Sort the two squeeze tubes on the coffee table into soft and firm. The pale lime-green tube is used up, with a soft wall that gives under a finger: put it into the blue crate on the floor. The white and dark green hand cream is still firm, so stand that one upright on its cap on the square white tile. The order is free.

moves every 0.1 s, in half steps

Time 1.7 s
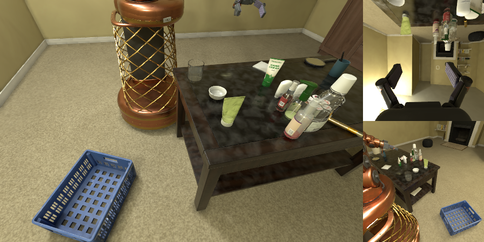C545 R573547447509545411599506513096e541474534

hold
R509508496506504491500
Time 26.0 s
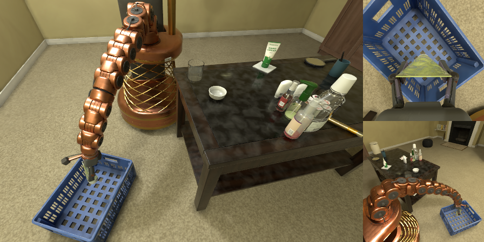C545 R394699348472593478440500580069e429601404

R500546500e500546500
R500546500e500546500
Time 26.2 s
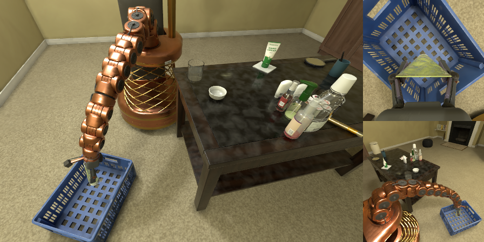C545 R394703348472593478440500580069e429606404

R500544500e500544500
R500544500e500544500
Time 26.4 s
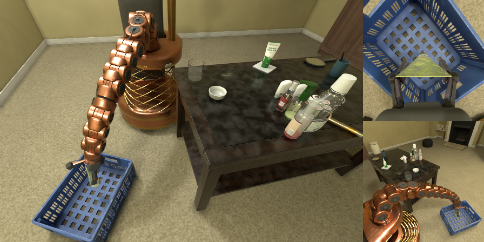C545 R394709348472593478440500580069e429611404

R500542500e502542499
R500546500e500546500
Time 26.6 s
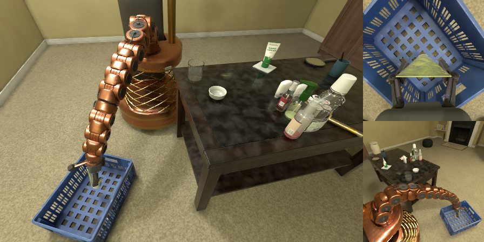C545 R394712348472593478440500580069e429615404

R500546500e500546500
R500546500e500546500
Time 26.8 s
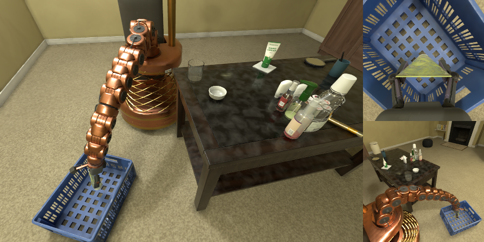C545 R394717348472593478440500580069e429620404

R500544500e500544500
R500544500e500544500
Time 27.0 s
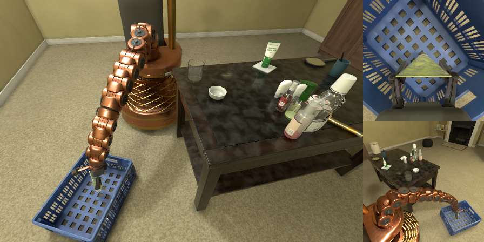C545 R394723348472593478440500580069e429625404

R500544500e500544500
R500544500e500544500
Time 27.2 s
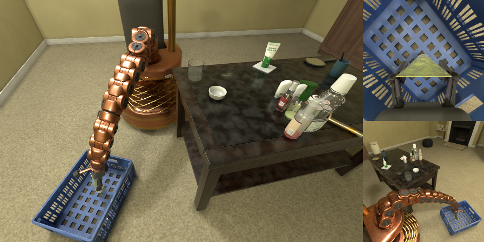C545 R394728348472593478440500580069e429630404

R500542500e500540500
R500536500e502534499
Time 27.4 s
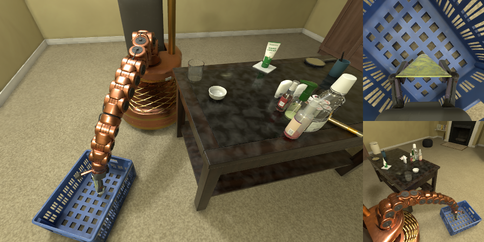C545 R394732348471593478440500580069e429634404

R500530500e500526500
R501522502e502522499
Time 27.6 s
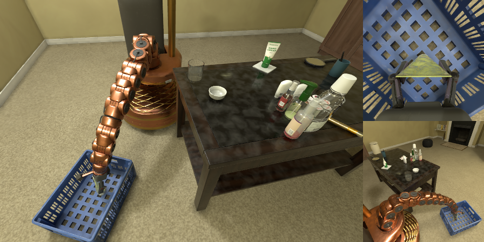C545 R394736348471593478440501580069e429637404

R499516503e501514502
Re500510500
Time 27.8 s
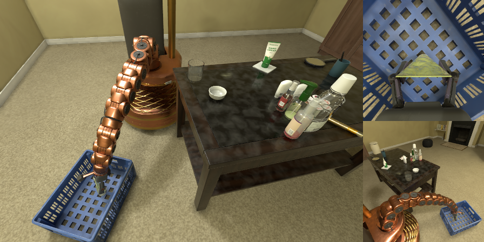C545 R394737348472593478439500580069e429639404

hold
hold
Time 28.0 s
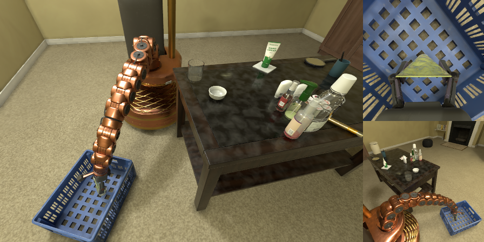C545 R394737348472593478440500580069e429639404

hold
R500502500500500500527
hold
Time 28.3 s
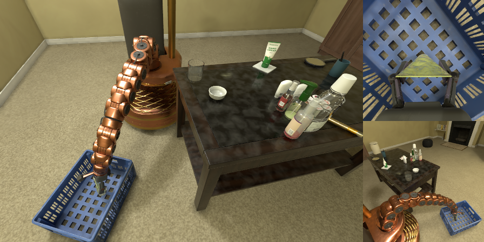C545 R394737348472593478440500580069e429639404

hold
hold
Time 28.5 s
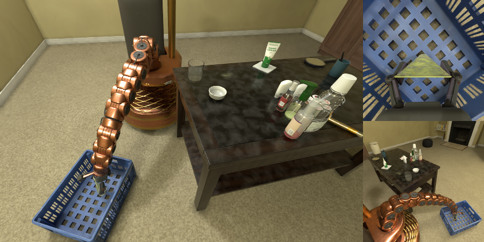C545 R394738348472593478440500580080e429639404

hold
hold
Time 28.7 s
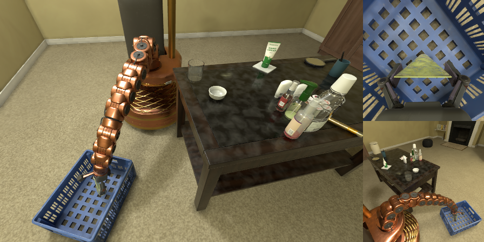C545 R394738348472593478440500580095e429639404

R501496502
R506476506
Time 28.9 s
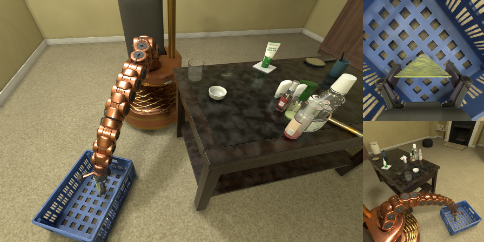C545 R394737348472593478440500580096e429639404

R514452510
R522430514
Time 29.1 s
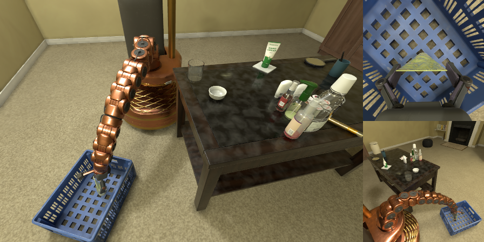C545 R395733350471593478440501580096e430633404

R524416515
R522406512
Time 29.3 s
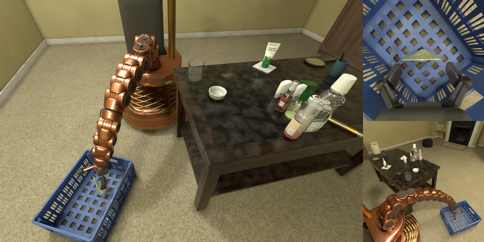C545 R397727351472593477439501580096e432623405

R517406510
R508406504
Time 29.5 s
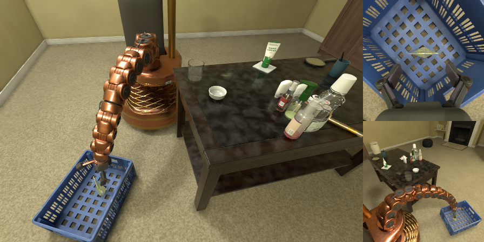C545 R400714353472593477439501579096e433613407

R504412502
R501424502e493432507
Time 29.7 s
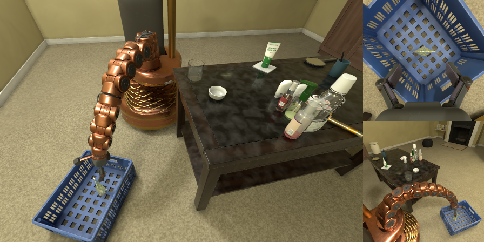C545 R400705353472593477439501580096e433605408

R499436498
R497464499
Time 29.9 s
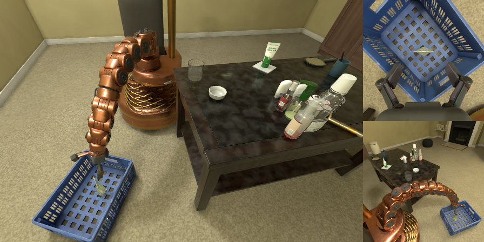C545 R400698353472593477439501580096e432598409

R499486498
hold
